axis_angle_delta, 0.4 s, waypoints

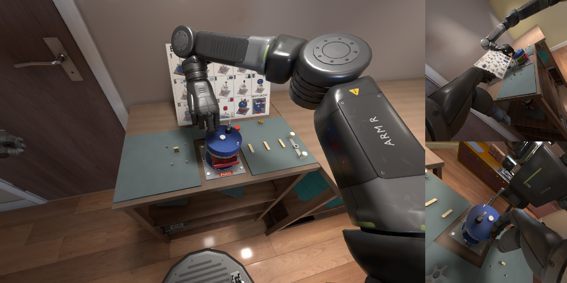R 489 -96 131, -1 -5 -100, -100 -9 2, 13, tips 15 34 125, 24 62 125, 6 60 126, -10 40 66, -22 39 59. L 389 345 186, 21 -45 -87, -37 78 -50, 96, tips 15 12 123, 21 -106 124, 4 -106 125, -13 -107 122, -28 -104 102. Base. Head -13 40. Camera 158 -17 458, 63 -17 -76, -22 -97 4

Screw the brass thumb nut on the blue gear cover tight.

right position: 0.0 -0.1 0.0; rotation: -0.02 -0.04 -1.00 25.7; gripper: 0.0; thumb: 0.1 1.6 -0.6; index: -0.1 -0.8 -0.2; middle: 0.0 -0.7 -0.4; ring: 0.0 0.0 -0.4; little: 0.2 0.0 -0.4
left position: 0.0 0.0 0.0
head: -0.2 0.0
